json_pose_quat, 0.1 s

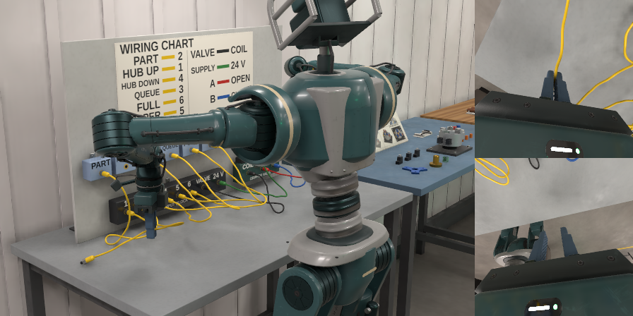R 299 -306 277, -26 0 -97, 1 -100 0, 28. L 363 282 100, -1 0 -100, 53 -85 -1, 4. Base. Camera -870 1281 723, 66 -71 -26, -73 -68 -1
{"right": {"position": [0.299, -0.306, 0.277], "rotation": [0.001, -0.991, -0.003, 0.132], "gripper": 0.028}, "left": {"position": [0.363, 0.282, 0.100], "rotation": [0.002, -0.961, -0.277, 0.002], "gripper": 0.004}, "base": [0.000, 0.000, 0.000]}

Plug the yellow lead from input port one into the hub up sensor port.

{"right": {"position": [0.299, -0.306, 0.276]}, "left": {"position": [0.350, 0.274, 0.063], "rotation": [0.002, -0.963, -0.268, 0.002], "gripper": 0.000}}
